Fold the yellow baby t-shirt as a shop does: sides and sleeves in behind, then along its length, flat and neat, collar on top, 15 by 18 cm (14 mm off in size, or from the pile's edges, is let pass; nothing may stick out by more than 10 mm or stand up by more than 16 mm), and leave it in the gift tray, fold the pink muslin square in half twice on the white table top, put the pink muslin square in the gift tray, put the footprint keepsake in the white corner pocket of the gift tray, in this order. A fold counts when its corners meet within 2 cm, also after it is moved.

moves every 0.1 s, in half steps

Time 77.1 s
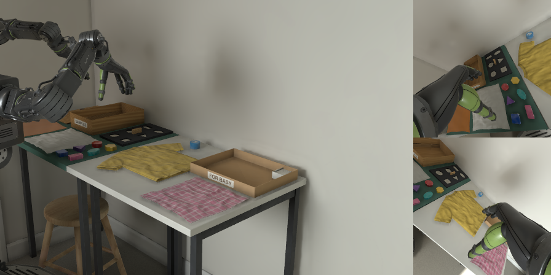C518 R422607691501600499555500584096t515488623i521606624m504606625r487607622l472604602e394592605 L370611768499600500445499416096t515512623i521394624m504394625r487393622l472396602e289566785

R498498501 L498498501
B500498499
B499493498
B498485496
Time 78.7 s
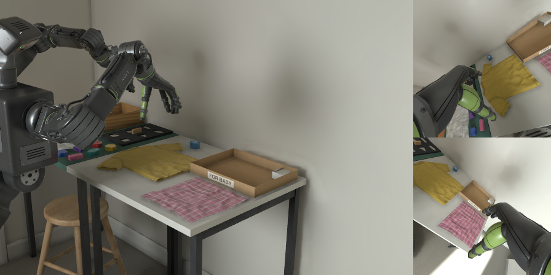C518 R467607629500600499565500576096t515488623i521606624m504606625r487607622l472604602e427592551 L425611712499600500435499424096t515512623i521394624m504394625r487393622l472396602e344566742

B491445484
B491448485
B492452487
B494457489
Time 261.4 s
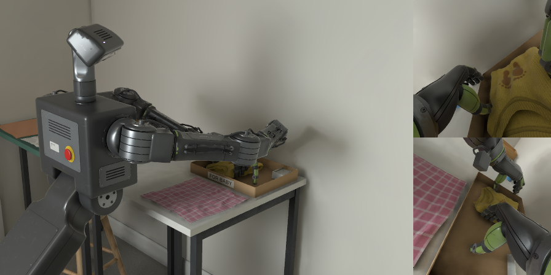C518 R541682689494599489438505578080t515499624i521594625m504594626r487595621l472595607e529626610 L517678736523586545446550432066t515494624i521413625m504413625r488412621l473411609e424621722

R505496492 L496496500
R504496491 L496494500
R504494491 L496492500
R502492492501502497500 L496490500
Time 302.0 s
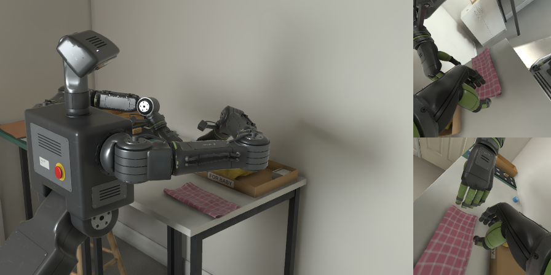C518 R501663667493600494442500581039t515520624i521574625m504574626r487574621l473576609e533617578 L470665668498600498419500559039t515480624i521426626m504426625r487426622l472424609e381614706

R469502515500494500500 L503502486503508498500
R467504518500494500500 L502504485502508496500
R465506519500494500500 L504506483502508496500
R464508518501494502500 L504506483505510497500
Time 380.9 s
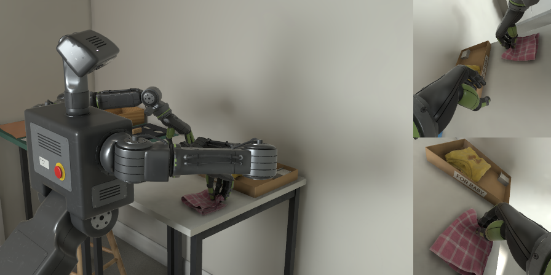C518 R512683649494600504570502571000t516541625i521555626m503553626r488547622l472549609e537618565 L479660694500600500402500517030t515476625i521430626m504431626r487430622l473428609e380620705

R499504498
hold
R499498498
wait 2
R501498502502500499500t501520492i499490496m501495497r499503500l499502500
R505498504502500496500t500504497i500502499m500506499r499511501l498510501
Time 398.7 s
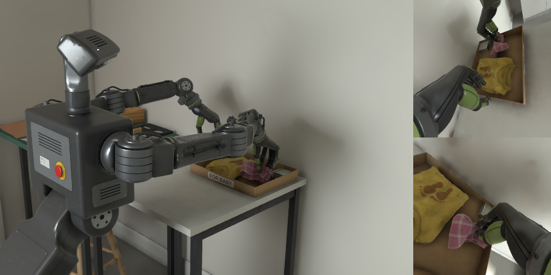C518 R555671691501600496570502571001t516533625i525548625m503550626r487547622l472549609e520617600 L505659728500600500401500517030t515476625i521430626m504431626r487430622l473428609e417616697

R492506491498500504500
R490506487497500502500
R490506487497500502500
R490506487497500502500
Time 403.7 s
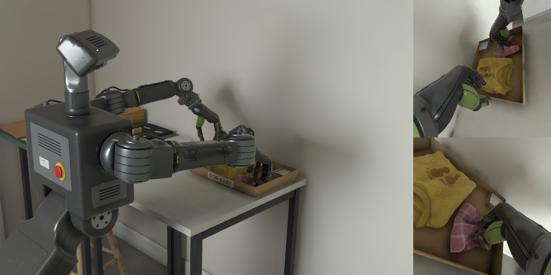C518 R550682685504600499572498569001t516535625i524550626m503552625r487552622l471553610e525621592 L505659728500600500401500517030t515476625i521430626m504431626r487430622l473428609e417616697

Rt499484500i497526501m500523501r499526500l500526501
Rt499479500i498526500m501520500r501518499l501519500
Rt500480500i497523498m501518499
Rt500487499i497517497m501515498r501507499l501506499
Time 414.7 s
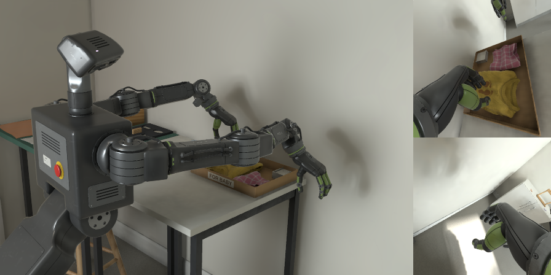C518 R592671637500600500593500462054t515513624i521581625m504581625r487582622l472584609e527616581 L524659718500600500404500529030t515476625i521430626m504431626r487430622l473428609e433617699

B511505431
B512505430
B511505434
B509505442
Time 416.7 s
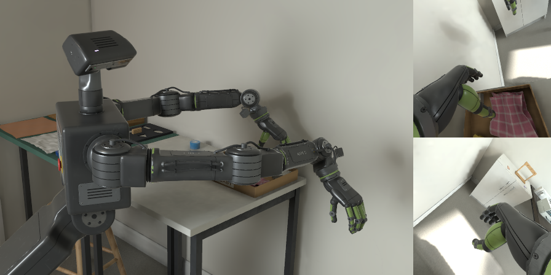C518 R605671585500600500576500435054t515513624i521581625m504581625r487582622l472584609e525616552 L561659680496600502408496540093t515507624i521400626m504399625r487399622l472400605e467616700

L484498486502478503500t500501500
L483498487500478504500
L483498487500478504500
L483500487502476503500
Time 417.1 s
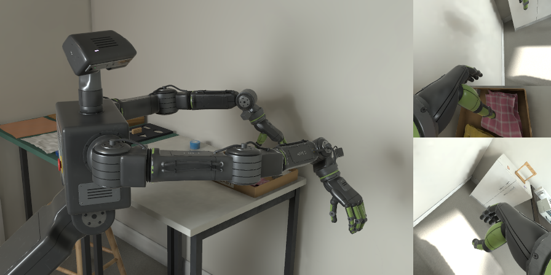C518 R605671585500600500576500435054t515513624i521581625m504581625r487582622l472584609e525616552 L558659678493600502403493523095t515508624i521399625m504399625r487398622l472400605e465615703

L484500486502476503500
L485502488502474503500e500488500
L485500488502474503500e502488499
L484500489500474504500e503490498
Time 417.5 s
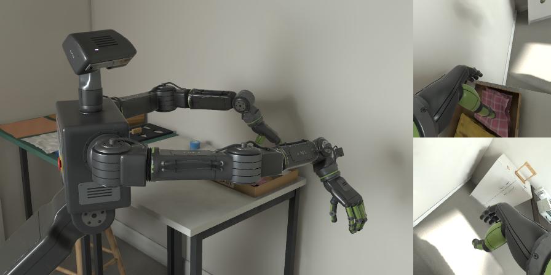C518 R605671585500600500576500435054t515513624i521581625m504581625r487582622l472584609e525616552 L555660675490599502401490504095t515508624i521399625m504398625r487398622l472400605e464612704

L483504487500474504500e504490495
L484504489500474504500
L483504487500472507500
L485500488499472506500
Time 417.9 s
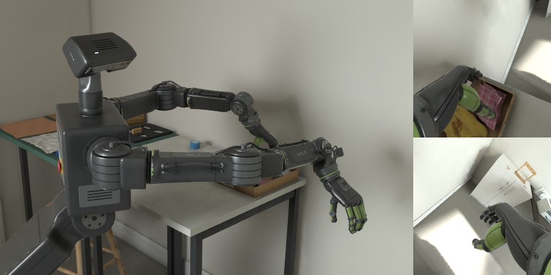C518 R605671585500600500576500435054t515513624i521581625m504581625r487582622l472584609e525617552 L552661673486599500402486486095t515508624i521399625m504398625r487398622l472400605e464611703

L483508487499472506500
L484510489499472506500
L484510489500472507500
L484512489500472507500
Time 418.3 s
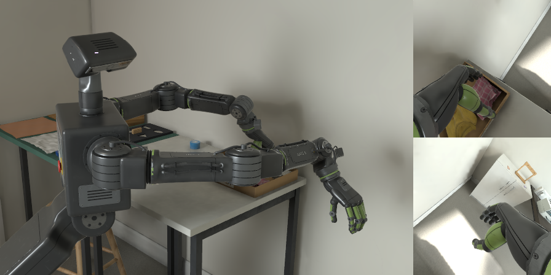C518 R605671585500600500576500435054t515513624i521581625m504581625r487582622l472584609e525617552 L548664670482598495409481463095t515508624i521399625m504398625r487398622l472400605e466610702

L485514491499474506500
L486516492499474506500
L489514493499472506500
L491514494499472506500
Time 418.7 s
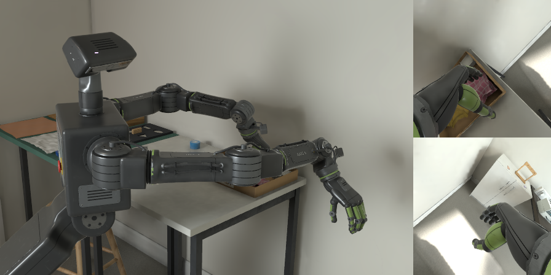C518 R605671585500600500576500435054t515513624i521581625m504581625r487582622l472584609e525617552 L545667669479597490420477445095t515508624i521399625m504398625r487398622l472400605e468611700

L493514497499474506500
L494514499499480506500
L497516499499488503500
L497518499501494502500
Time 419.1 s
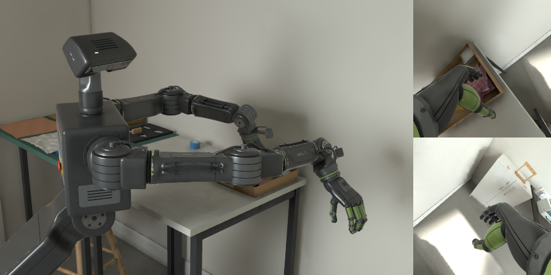C518 R605671585500600500576500435054t515513624i521581625m504581625r487582622l472584609e525617552 L545671668478597486428474435095t515508624i521399625m504398625r487398622l472400605e470613698

L497518499
L497518499e502502496
L498518501
L500514500
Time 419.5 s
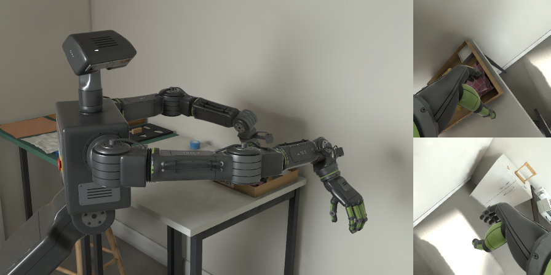C518 R605671585500600500576500435054t515513624i521581625m504581625r487582622l472584609e525616552 L545675668477596487429474435095t515508624i521399625m504398625r487398622l472400605e470614697

L499514498
L499508498
L497508499
L497508499
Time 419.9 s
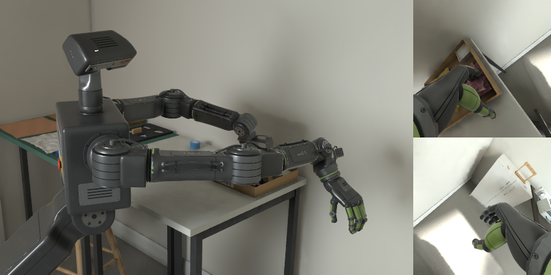C518 R605671585500600500576500435054t515513624i521581625m504581625r487582622l472584609e525616552 L545678668477596487429474435095t515508624i521399625m504398625r487398622l472400605e471616697

L497506499
L497506499
L497504499
L498504501
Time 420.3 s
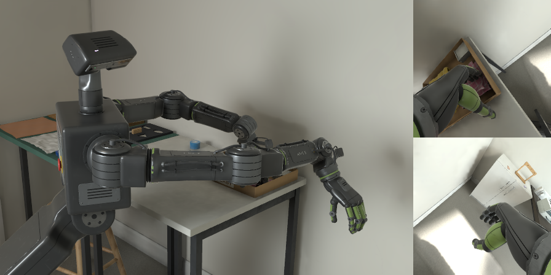C518 R605671585500600500576500435054t515513624i521581625m504581625r487582622l472584609e525616552 L545680668477596487429474435095t515508624i521399625m504398625r487398622l472400605e471617697

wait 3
Li499499500
L497500499m500499500
hold
L497502499
hold
Li501500500
L498502501
L497498499
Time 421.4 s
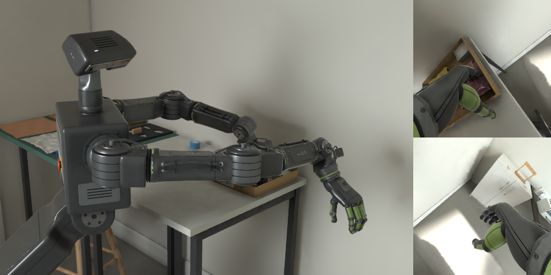C518 R605671585500600500576500435054t515513624i521581625m504581625r487582622l472584609e525616552 L545680668478597487429475435095t515508624i521398625m504398625r487398622l472400605e471617697

L497492499
L499484498
L500478500
L497478499500502500500
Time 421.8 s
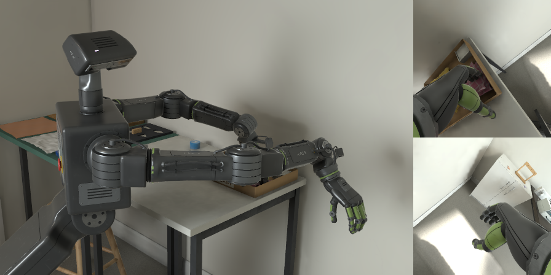C518 R605671585500600500576500435054t515513624i521581625m504581625r487582622l472584609e525616552 L545678668477597487429474435095t515508624i521398625m504398625r487398622l472400605e471616697

L497482499
L502484503501504502500
L505486509504508502500
L507486515505508504500
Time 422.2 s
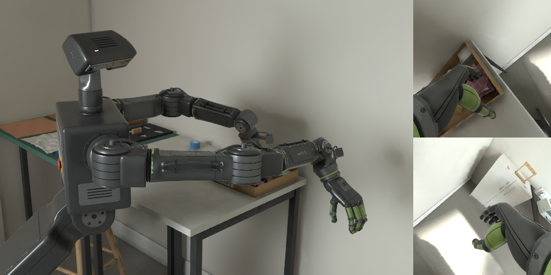C518 R605671585500600500576500435054t515513624i521581625m504581625r487582622l472584609e525616552 L545675669476596488427474437095t515508624i521398625m504398625r487398622l472400605e471614697

L511488521505508504500
L512490523505510504500
L513494525505510504500
L512496523504508502500
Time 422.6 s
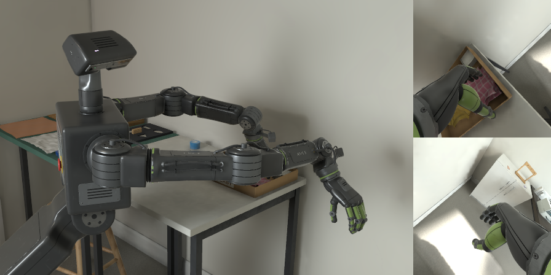C518 R605671585500600500576500435054t515513624i521581625m504581625r487582622l472584609e525616552 L548673674472596494423474441095t515508624i521398625m504398625r487398622l472400605e472613695

L510498520504508502500
L509500518506510501500
L509502518506510501500
L508504516504508502500
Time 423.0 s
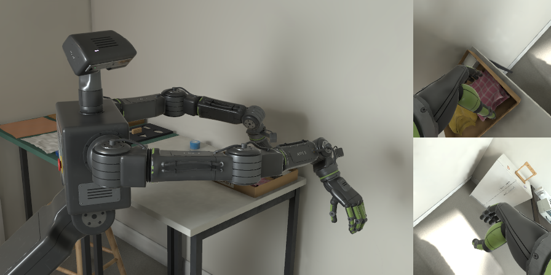C518 R605671585500600500576500435054t515513624i521581625m504581625r487582622l472584609e525616552 L550673678470595499420474446095t515508624i521398625m504398625r487398622l472400605e473614694

L507504515504506502500
L506506513503506501500
L505506511503506501500
L503502508
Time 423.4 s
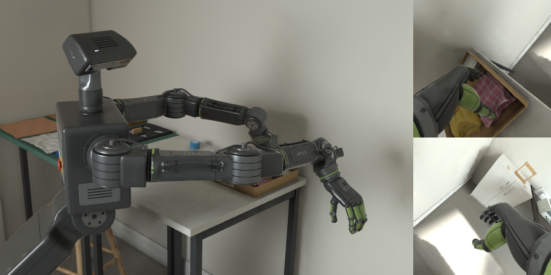C518 R605671585500600500576500435054t515513624i521581625m504581625r487582622l472584609e525616552 L552675682469595503418474450095t515508624i521398625m504398625r487398622l472400605e474615693

hold
hold
L497498499
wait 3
L498498501500498500500
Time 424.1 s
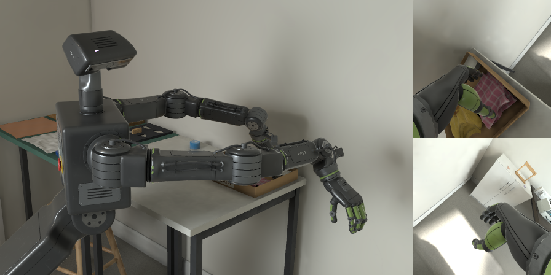C518 R605671585500600500576500435054t515513624i521581625m504581625r487582622l472584609e525616552 L553675683469595503417474450095t515508624i521398625m504398625r487398622l472400605e474615693

L498500501497496499500
L498502501497494499500
L498504501499492498500
L498506501499492498500
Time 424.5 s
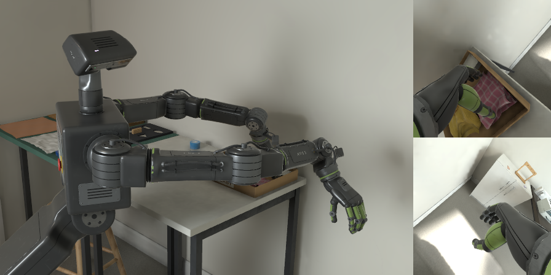C518 R605671585500600500576500435054t515513624i521581625m504581625r487582622l472584609e525616552 L553676683469595501419474447095t515508624i521398625m504398625r487398622l472400605e474615693

L498508501499494498500
L498508501499494498500
L498510501497496499500
L497510499
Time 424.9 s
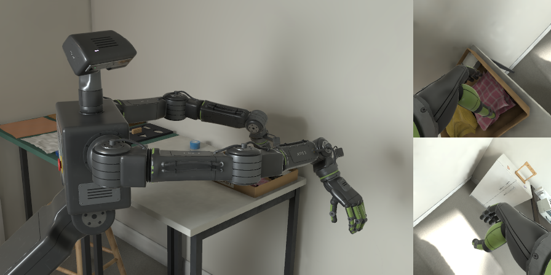C518 R605671585500600500576500435054t515513624i521581625m504581625r487582622l472584609e525616552 L553678683470595498422474443095t515508624i521398625m504398625r487398622l472400605e474617693

L497508499499498498500
L497506499
L497504499
hold
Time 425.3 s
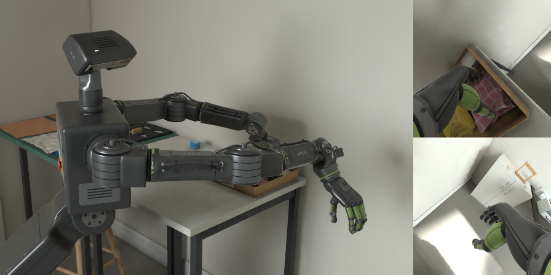C518 R605671585500600500576500435054t515513624i521581625m504581625r487582622l472584609e525616552 L553680683470596497422474443095t515508624i521398625m504398625r487398622l472400605e474618693

hold
L498500501i499500500
L497502499
Le504496495
L498500497
L500500496
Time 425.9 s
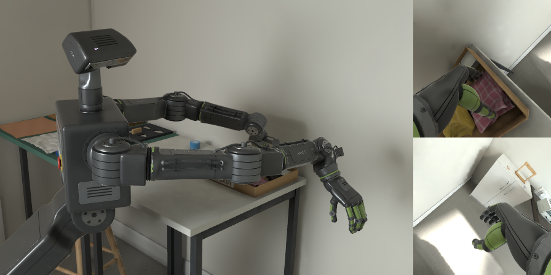C518 R605671585500600500576500435054t515513624i521581625m504581625r487582622l472584609e525616552 L553681683471596497422475443095t515508624i520398625m504398625r487398622l472400605e474617693

L499500494
L499500491i501500501
L501500490i502501501
L499500491
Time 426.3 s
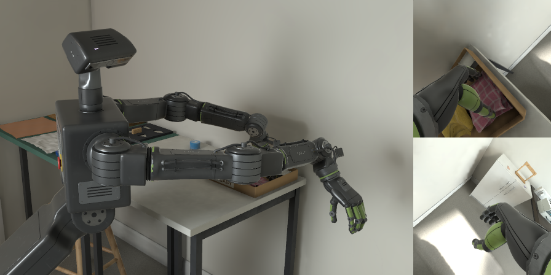C518 R605671585500600500576500435054t515513624i521581625m504581625r487582622l472584609e525616552 L553681682471596497422475443096t515508624i520398625m504398625r487398622l472400605e475617692

L499500491
L499500491
hold
hold
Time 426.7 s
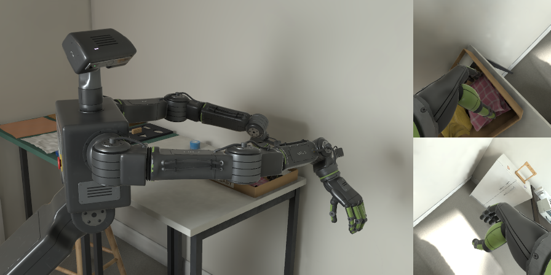C518 R605671585500600500576500435054t515513624i521581625m504581625r487582622l472584609e525616552 L554681680471596498422475443095t515508624i521398626m504398625r487398622l472400605e475617691

hold
L499494498
L499486498
L497480499i501500500
L497476499
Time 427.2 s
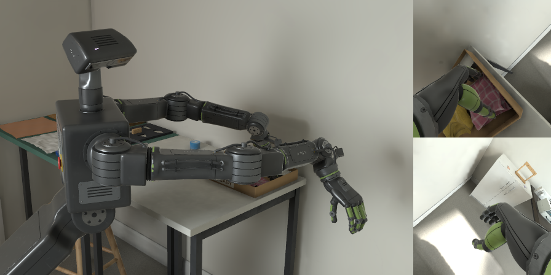C518 R605671585500600500576500435054t515513624i521581625m504581625r487582622l472584609e525616552 L554679680470596497422474443095t515508624i522399626m504398625r487398622l472400605e475616691

L497474499i499499500
L497472499501500497500
L497472507501498494500
L497474511502496492500
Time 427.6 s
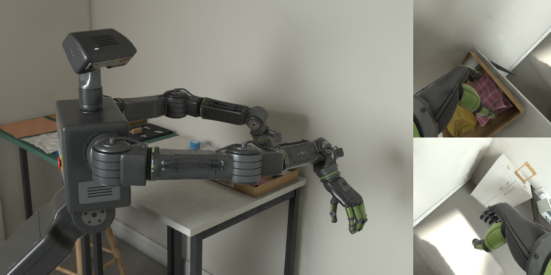C518 R605671585500600500576500435054t515513624i521581625m504581625r487582622l472584609e525616552 L554673681472596497422476442095t515508624i521399626m504398625r487398622l472400605e474614692

L499474517501494490500
L500472523501494490500
L501474528501494490500
L501478528500494488500
